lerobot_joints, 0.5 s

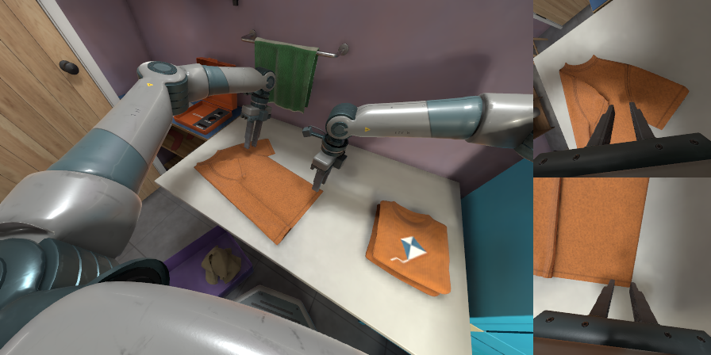R joints 98 19 -108 104 -86 73 16, 563 -36 58, 0 0 -100, 91 -40 0, 35. L joints 93 25 -108 60 104 -97 -81, 689 279 61, -31 14 -94, 86 -38 -34, 34. Torso joints 629. Base. Head 18 50. Camera 130 24 570, 61 20 -77, 31 -95 0
{"right_j1.pos": 98.4, "right_j2.pos": 19.3, "right_j3.pos": -108.4, "right_j4.pos": 103.6, "right_j5.pos": -86.1, "right_j6.pos": 73.0, "right_j7.pos": 16.4, "right_grip.pos": 27, "left_j1.pos": 93.1, "left_j2.pos": 25.4, "left_j3.pos": -107.7, "left_j4.pos": 60.0, "left_j5.pos": 103.8, "left_j6.pos": -96.9, "left_j7.pos": -81.1, "left_grip.pos": 27, "t1.pos": 629.4, "forward.pos": 0.0, "left.pos": 0.0, "turn_left.pos": 0.0, "pan.pos": 17.9, "tilt.pos": 50.1}

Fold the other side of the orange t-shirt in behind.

{"right_j1.pos": 97.1, "right_j2.pos": 19.1, "right_j3.pos": -109.2, "right_j4.pos": 103.3, "right_j5.pos": -87.6, "right_j6.pos": 72.0, "right_j7.pos": 16.7, "right_grip.pos": 27, "left_j1.pos": 93.5, "left_j2.pos": 25.3, "left_j3.pos": -106.4, "left_j4.pos": 58.3, "left_j5.pos": 101.4, "left_j6.pos": -87.2, "left_j7.pos": -82.5, "left_grip.pos": 27, "t1.pos": 631.3, "forward.pos": 0.1, "left.pos": 0.0, "turn_left.pos": 0.0, "pan.pos": 17.9, "tilt.pos": 50.1}
